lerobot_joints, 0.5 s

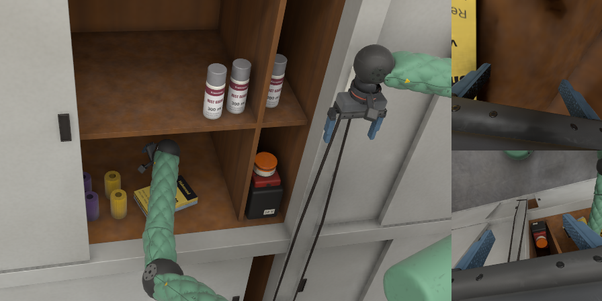R joints 137 29 -93 107 -45 97 -101, 544 5 694, 0 0 -100, 0 100 0, 110. L joints 58 26 -40 55 27 -67 -55, 1124 407 77, 54 19 -82, 77 27 57, 110. Torso joints 886. Camera -375 634 1548, 70 -24 -67, -23 -97 11
{"right_j1.pos": 137.1, "right_j2.pos": 29.3, "right_j3.pos": -93.5, "right_j4.pos": 106.9, "right_j5.pos": -45.5, "right_j6.pos": 96.7, "right_j7.pos": -100.9, "right_grip.pos": 100, "left_j1.pos": 57.6, "left_j2.pos": 25.5, "left_j3.pos": -40.2, "left_j4.pos": 54.5, "left_j5.pos": 27.1, "left_j6.pos": -66.9, "left_j7.pos": -54.8, "left_grip.pos": 100, "t1.pos": 886.3}

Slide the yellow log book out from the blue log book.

{"right_j1.pos": 136.9, "right_j2.pos": 29.2, "right_j3.pos": -93.5, "right_j4.pos": 106.8, "right_j5.pos": -45.6, "right_j6.pos": 96.6, "right_j7.pos": -101.0, "right_grip.pos": 100, "left_j1.pos": 52.9, "left_j2.pos": 28.5, "left_j3.pos": -39.9, "left_j4.pos": 64.8, "left_j5.pos": 26.2, "left_j6.pos": -70.6, "left_j7.pos": -50.7, "left_grip.pos": 100, "t1.pos": 886.2}
